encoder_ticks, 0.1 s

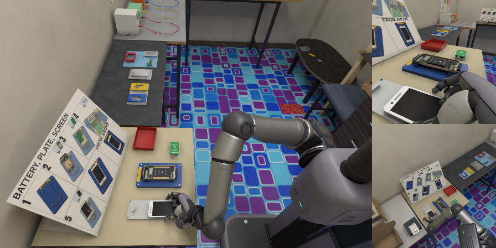R joints 113 -2 45 98 73 87 25, 533 -16 26, 71 1 -70, 0 -100 -1, 37, tips 13 6 105, 13 73 105, 5 37 62, -8 34 56. Torso joints 727. Base. Camera 507 259 802, -4 -65 -76, -100 2 4
3331,2023,2564,3159,2876,3039,2331,37,13,6,105,13,73,105,5,37,62,-8,34,56,727,0,0,2048

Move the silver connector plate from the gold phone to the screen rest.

3340,2029,2566,3166,2879,3040,2327,36,12,6,105,13,73,105,5,37,62,-8,34,56,727,0,0,2048
